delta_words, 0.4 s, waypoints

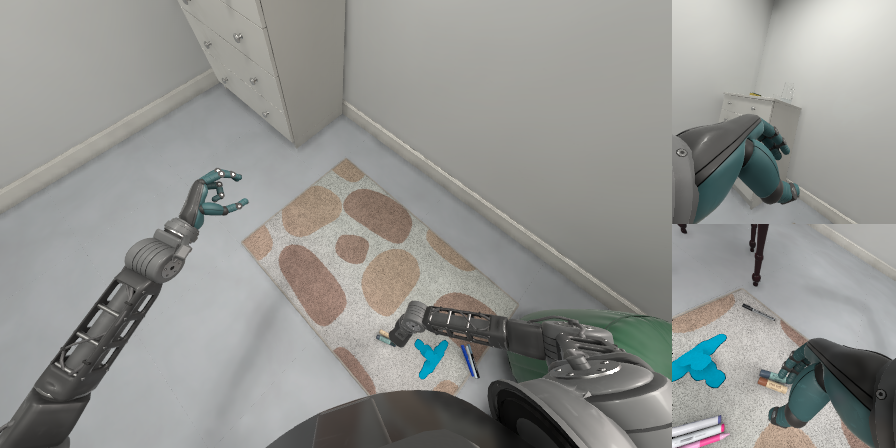R 264 988 -75, 26 95 16, -55 29 -78, 44, tips 15 18 125, 24 76 125, 6 76 125, -10 40 66. L -238 482 277, 71 50 49, 27 45 -85, 44, tips 15 -18 125, 24 -76 125, 6 -76 125, -10 -40 66. Base. Head -15 69. Camera 1159, 0 93 36, 100 0 0

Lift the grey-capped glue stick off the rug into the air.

R left 19 down 20 near 22 ccw 12 tipleft 7 open 1t500500500i500500500m500500500r500500500 L left 8 down 2 near 2 tipnear 23 ccw 16 tipright 26 open 1t500500500i500500500m500500500r500500500 B500500500
